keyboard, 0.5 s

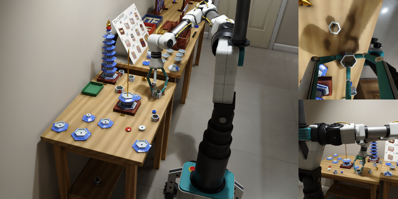R 102 949 1504, 8 97 -23, 75 -21 -62, 45, tips 0 -28 199, 26 15 199, -25 15 199. Base. Camera 979, 3 55 83, 100 -6 0

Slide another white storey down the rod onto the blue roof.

> a15 r82 s12 i4 e19 l2 x15
